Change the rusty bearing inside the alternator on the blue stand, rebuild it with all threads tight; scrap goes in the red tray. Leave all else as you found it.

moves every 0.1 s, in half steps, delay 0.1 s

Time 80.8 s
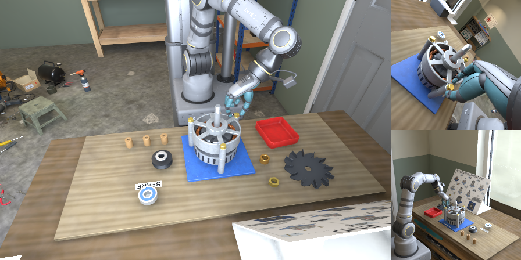C542 R526599384500600500402500482012t513522605i513557605m505537562e507536454

R499498498500526500500t500505500i500495500
Rt500505500i501495500
R497500500500506500500t500500499i501495500
R497500500502496499500i501495500
R497500500502486499500t500506499i500497499
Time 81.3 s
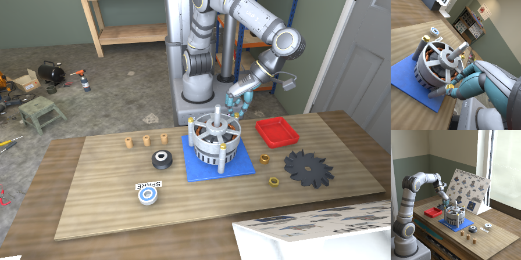C542 R526599384500600500400500495004t513527605i514550606m505537562e508537451

R500500500500474500500t501512497i501493497m500500498
R500500500499440498500t501516496i501490496m500500497
R497500500499398498500i502489495
R497498500502364499500i502488496m500500497
R497498500500346500500
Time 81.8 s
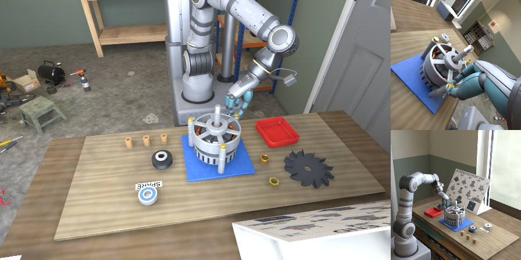C542 R526599384501600500406501467002t513529605i513549605m505537560e506535458

R499498498500342500500m500500497
R499498498499344498500
R498498497497350500500
R498500497496358498500t501512496i502487495m500500498
R499500496496366498500
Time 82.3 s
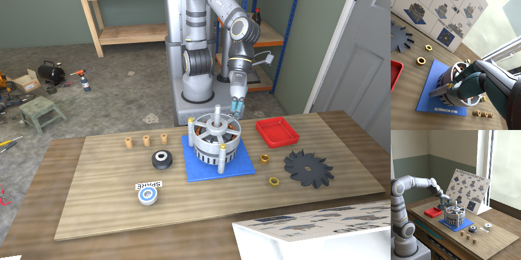C542 R526599384500600502483502401001t513530605i513550606m505537556e498534480

R500498497498368497500e438504469
R500498497499366498500m500500498
R500500497500358497500
R500500497500350497500
R500498497499342496500
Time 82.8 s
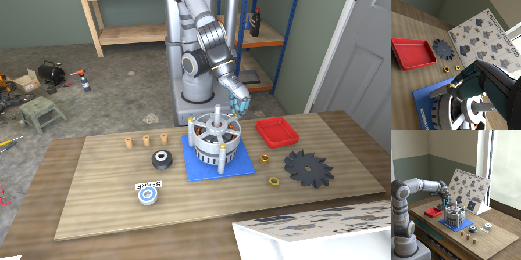C542 R526599384499600501569502428001t513530604i513550606m505537554e488535474

R502498499498342497500
R502498499496376495500
hold
R500500500502468496500
hold
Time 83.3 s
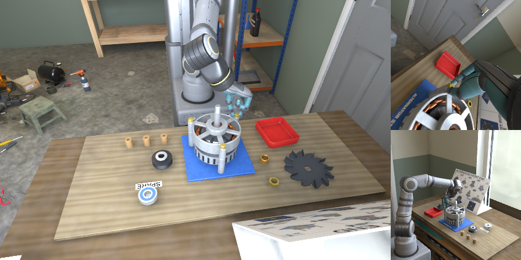C542 R526599384499600499599501512001t513530604i513550606m505537553e510537454

hold
hold
hold
hold
R500500500500508500500t500510497i502488496
R500500500500524500500t500504499i501495499
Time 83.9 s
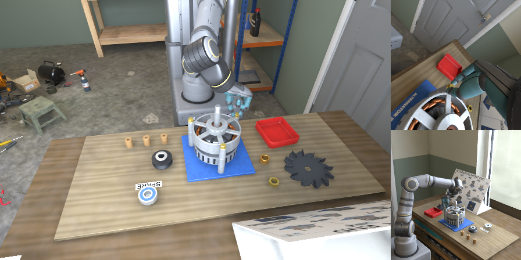C542 R526599384500600501599500517002t513529604i513550605m505537553e511538452

R500496500498564501500t500499500i500501500
R499494498500606503500
R499494498501636502500t501499500i500502500
R499494498499650498500t501498500i500502500
R499492496496648498500t500495500i499504500
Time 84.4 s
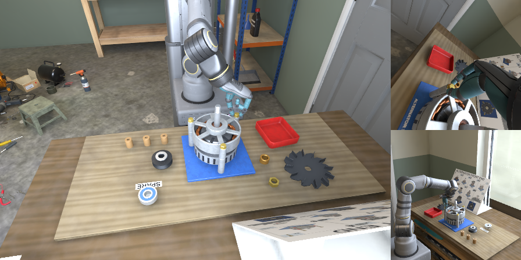C542 R526599384498600502595502469005t513528605i514552606m505537553e496534465

R499490496492644499500t500495500i499505499m500499504
R500492497493638500500i499504499m500500503
R500496497496634501500i500501500m500500506
R500498497496636501500t500499500
R498500497498642501500
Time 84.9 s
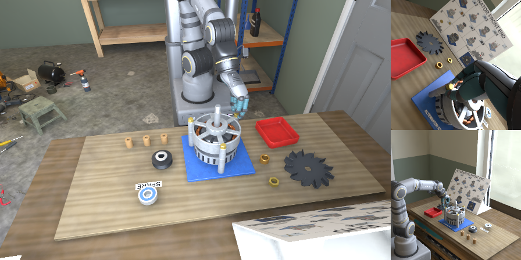C542 R526598385500600501526501404012t513523605i513558605m505537557e491535481

R498500497497650502500m500500502
R498500497497656502500m500500502
R498502497497658502500
R499504498497658502500m500500502
R497506500500640503500
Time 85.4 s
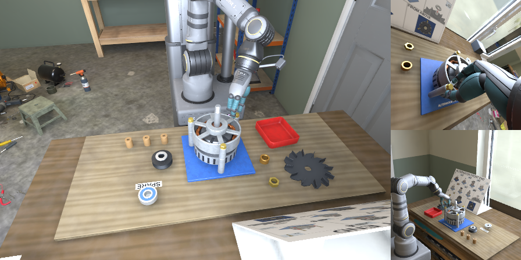C542 R526598384501600500432501427012t513522605i513557606m506537561e502534471

R498506501501596504500
R498504501502550503500
hold
hold
hold
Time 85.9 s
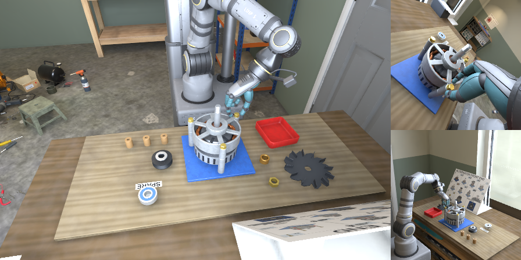C542 R526599384500600500402500482012t513522605i513557606m506537562e507536455

R499500498500510500500t500502500i500497500
R499500498500520500500t500506500i500494500
R499500498500520500500i500494500
Rt499506500i500493500
R497500500500502500500t500505500i501493500
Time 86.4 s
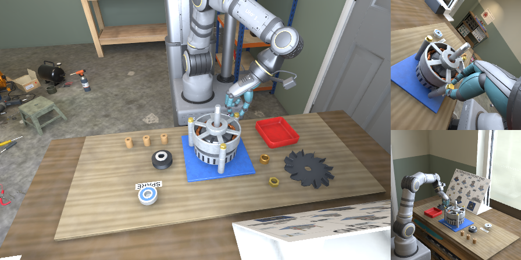C542 R526599384500600500401500490006t513526605i513552606m506537562e507537452

R497498500500494500500t500500499i501493500
R497500500502488499500t500505498i501494498
R497500500502476499500t501511497i502491496m500500498
R499500498502436499500t501516495i502488494m500500497
R499498498500394500500t501515495
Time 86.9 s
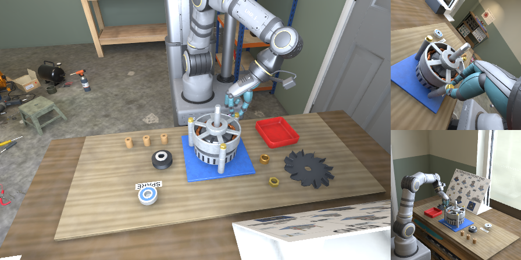C542 R526599384500600500401500486003t513527605i513548606m506537562e507537453

R499498498500360500500m500500497
R499498498500346500500t501513496
R499498498500342500500m500500497
R499498498499344498500
R499498498499352498500
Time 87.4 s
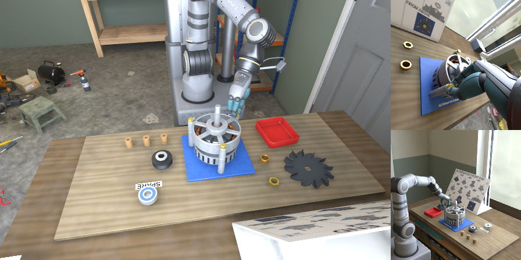C542 R526599384500600502448501415002t513528604i513549605m506537558e501534474

R499498498496360498500m500500497e438506520
R500498497496366498500
R500498497498368497500
R500498497500366497500m500501498
R500498497500358497500
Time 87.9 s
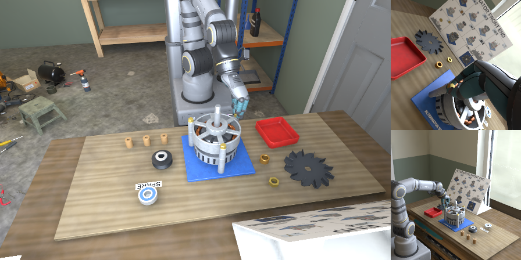C542 R526599384499600501542501409001t513529604i513550606m506537554e490535479

R500498497500348497500
R500498500499342496500
R502498499498346497500
R502498499498386494500
R502500499499434496500
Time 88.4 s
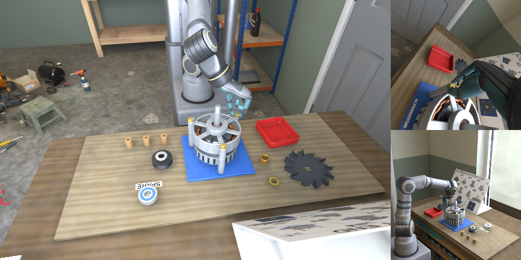C542 R526599384498600500599502488002t513530604i513551606m506538553e503535460

R500500500
hold
hold
hold
R500500500500508500500t500506498i501493498
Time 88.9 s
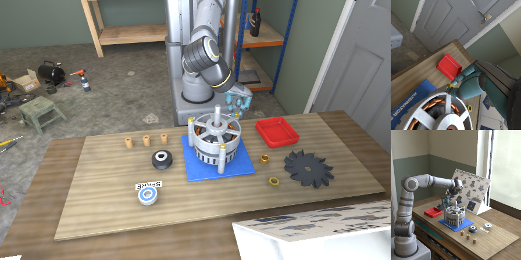C542 R526599384500600500599500517002t513529604i513550606m506538553e511537453

R500498500500524500500t500501500i500499500
R500494500501564502500t500499500i500501500
R499494498501606502500t500499500i500502500
R499494498501638502500t501498500i500502500
R499494498499650498500t501498500i500503500
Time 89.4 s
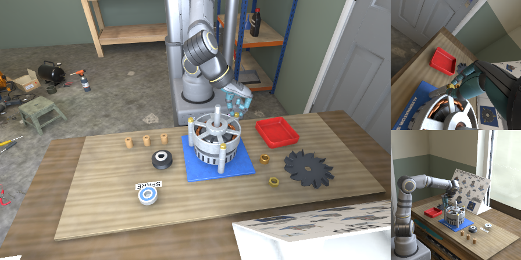C542 R526599384498600501598502479005t513527605i513552606m506538553e503535460

R500492497496648498500t500495499i499505499m500499503
R499490496493644497500t499496500
R500492497493638500500m500499506
R500496497496634501500i500501500m500500504
R500498497497634502500t500499500i501499500
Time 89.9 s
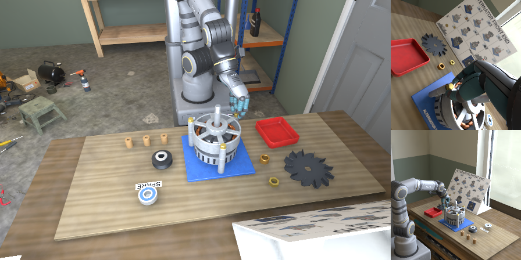C542 R526598384500600502535501406012t513523605i512558605m506537557e488535479

R499500496498642501500m500500502
R498500497497650502500i500499500
R498500497497656502500m499500502
R498502497497658502500
R499504498498660504500m500500502
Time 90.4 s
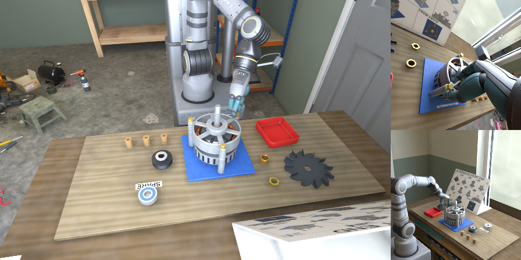C542 R526598384501600501440501420012t513522605i513557605m505537560e500534475

R497506500500640503500
R498506501501596504500
Rm500500501
R498502501501518502500
hold
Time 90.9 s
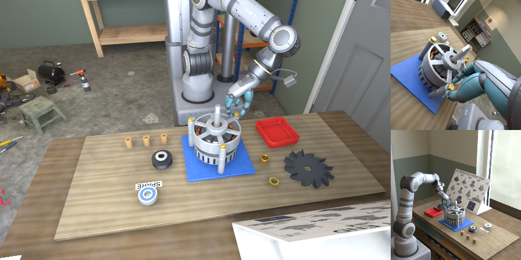C542 R526599384500600500402500481012t513522605i513557605m506536562e507536455

hold
R499500498500512500500t500502500i500499500
R499500498500520500500t500505500i500496500
R499500498500520500500t500505500
Rt500505500i500495500
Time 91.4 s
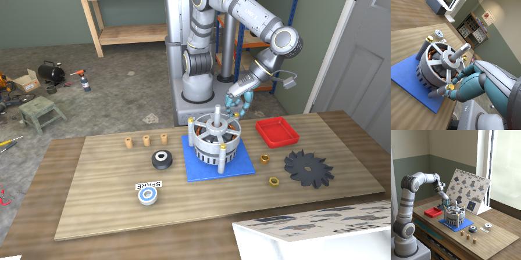C542 R526599384500600500401500488009t513525605i513555605m505536562e507537453

R497498500500500500500t500505500i501495500
R497498500500494500500t500500499i501495500
R497498500500488500500t500499500i501495500
R497500500502476499500t500502499i500498500
R499500498502438499500t500508498i500496498m500500499
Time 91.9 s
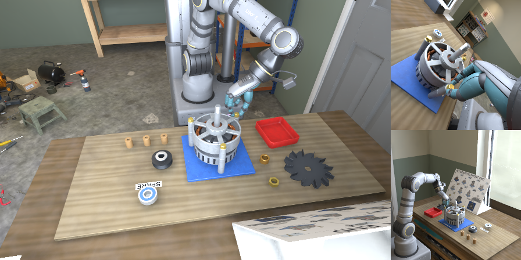C542 R526599384500600500401500488005t513526605i514549606m505536562e507537453

R499500498502394499500t501513497i501492497m500500497
R499498498500360500500t501515496i502489496
R499498498500346500500m500500497
R499498498500342500500t501513496i502489496m500500497
R499498498499344498500
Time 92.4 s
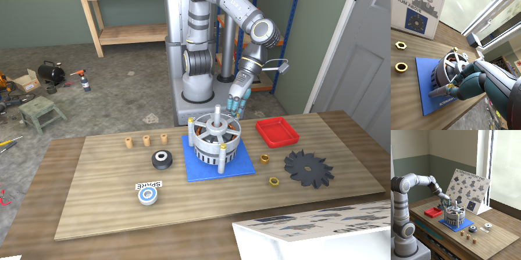C542 R526599384500600502439501421002t513529605i514549605m506537559e502534469

R499498498498352497500m500500497e443508558
R498498497498360497500t500512496
R499498496498366497500
R499498496498368497500t500511496m500500498
R500498497498366497500
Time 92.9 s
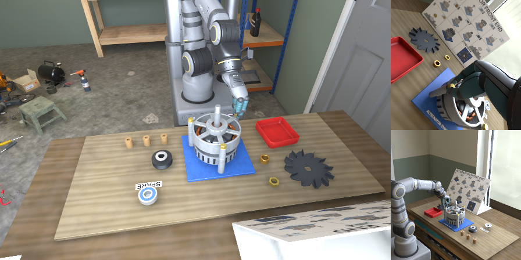C542 R526599384499600502533502406001t513529604i513550605m506537556e492535480

R500500497500358497500
R500498497500348497500m500501498
R500498497499340496500
R500498497498346494500
R500498497498386494500
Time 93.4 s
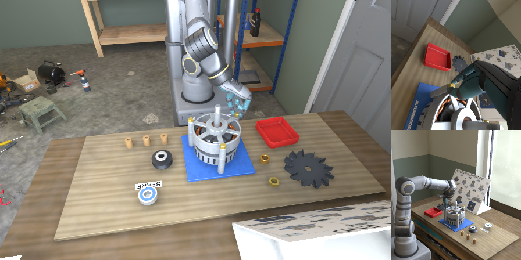C542 R526599384498600502598502478002t513530604i513551606m506538553e496534465

hold
R500500500500474497500
hold
hold
hold
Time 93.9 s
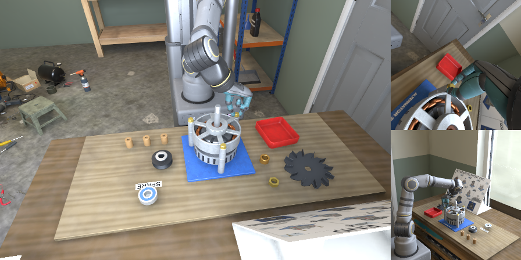C542 R526599384500600500599500517002t513530604i513550605m506538553e510537453

R500500500500508500500t500505499i501493498
R502498499500524500500t500501500i500501500
R500494497501564502500t500499500
R499494498501606502500t500499500i500502500
R500494500501636502500t500498500i500502500
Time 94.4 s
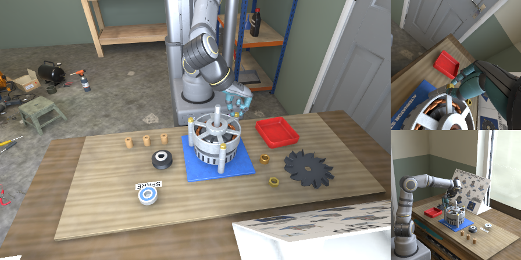C542 R527599384499600501600501498005t513528605i513552606m506538553e508536456

R500494500499650498500i500503500
R500492497496648498500t500495500i499505500m500499503
R499490496493644500500m500500505
R499492496494638502500m500500505
R500496497496634501500i500500499m500500504
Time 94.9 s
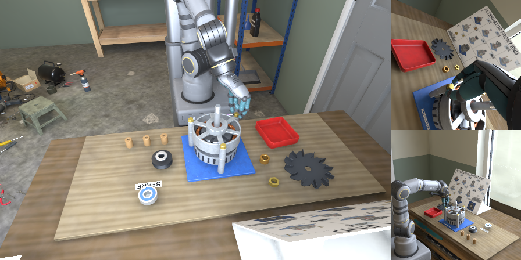C542 R526598384500600502552502414012t513523605i513557606m506537556e487535476

R500498497496634501500i500499500m500501503
R499500498497642502500i500499500m500500502
R498500497497650502500m500500502
R498500497497656502500
R498502497497658502500
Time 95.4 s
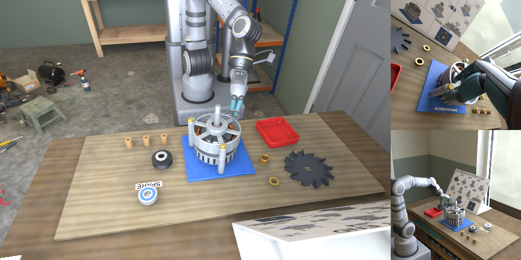C542 R526598385501600502459502409012t513522605i513557605m506537560e498534478

R499504498498658504500m499500501
R497506500500640503500
R498506501501596504500m500500501
hold
hold
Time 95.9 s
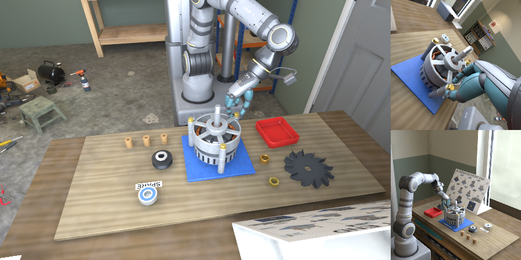C542 R526599384500600500402500478012t513522605i513557605m505537561e506536457

hold
hold
R499500498500512500500t500502500i500498500
R499500498500520500500t499505500i500494500
R499500498500520500500
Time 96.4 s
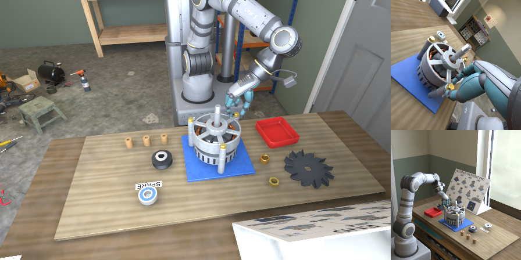C542 R526599384500600500401500485011t513523605i513556606m506537562e507536454

Rt500505500i501494500
R497498500500502500500t500505500i501494500
R497498500500494500500t501500500i501494500
R497500500500488500500t500503499i500497499
R497500500502476499500t501508497i501493497m500499499
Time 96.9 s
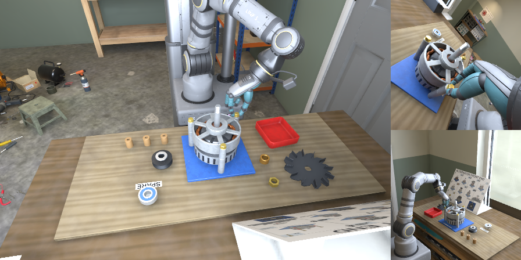C542 R526599384500600500401500490004t513526605i513549606m506537562e508537452

R499500498500438497500t501514495i502489495m500500497
R499498498500394497500
R499498498499360498500t501513496i502488496m500500497
R499498498500346500500m500500497
R499498498500342500500
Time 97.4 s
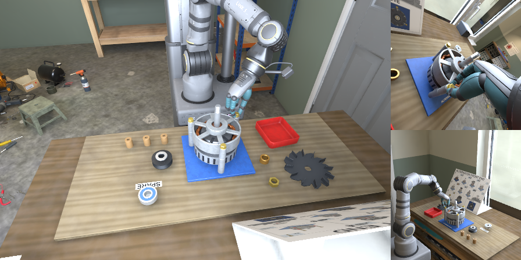C542 R526599384501600501423501436002t513528604i514549605m506537558e504534464

R499498498500344500500m500500497
R499498498497352500500e444508555
R499498498496362498500
R500498497498366497500i502487495m500500498
R500498497499368498500
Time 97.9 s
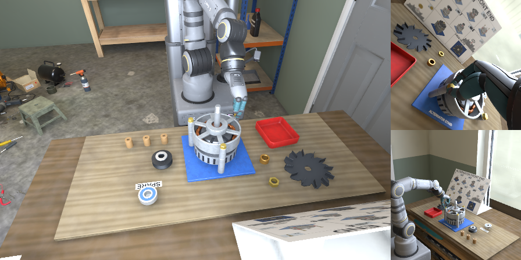C542 R526599384499600501516501401002t513529604i513549606m506537555e494535481

R500498497500366497500
R500500497500358497500
R500500497502348496500
R500498500500340497500
R500498500498346497500t499510497m500501499
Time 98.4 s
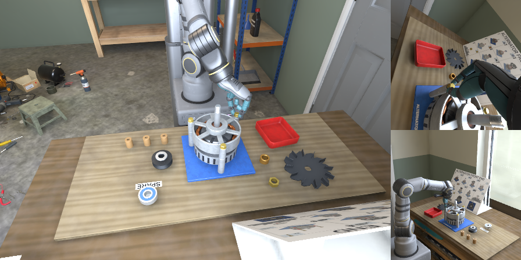C542 R526599384499600502590502457001t513530604i513550606m506537554e490534470

R502498499496386495500
R499500498499434496500
hold
R499500498
hold
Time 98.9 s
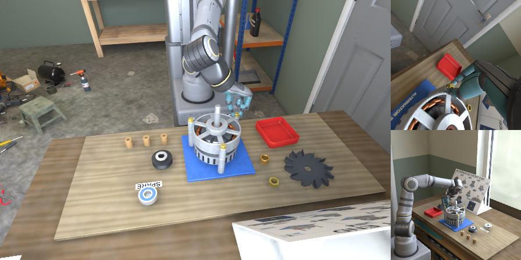C542 R526599384500600499599500517002t513529604i513550606m506538553e510537453

hold
R500500500503510500500t500505498i501493498
R500498500503524500500t500501500i500500501
R499494498501564502500t500499500i500501500
R499494498501606502500t500499500i500502500
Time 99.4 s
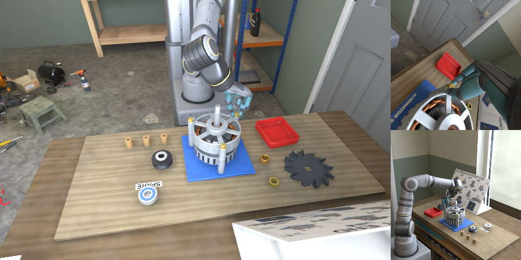C542 R526599384500600500600500510004t513528604i513551606m506538553e510537454

R500494500501638502500t500498500i500502499
R500494500499650498500t500497500i500502499
R502492496496648498500t500495500i500505499m500498503
R501490494494644499500m500499503
R502492496494638499500t500497500i500503500m500499506
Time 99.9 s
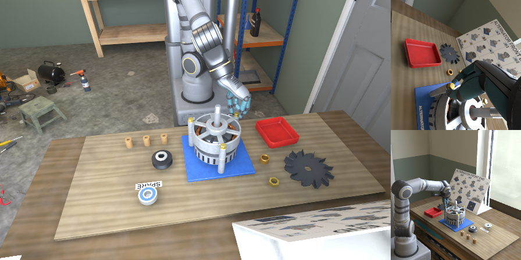C542 R526598384499600502567502426010t513524605i513556605m506537554e487535473

R500496497496634501500i499500500m500499506
R499498498497634502500i500499500m499500505
R499500498498642501500m500500502
R499500498498650501500m500500502
R498502497497656502500m500500502
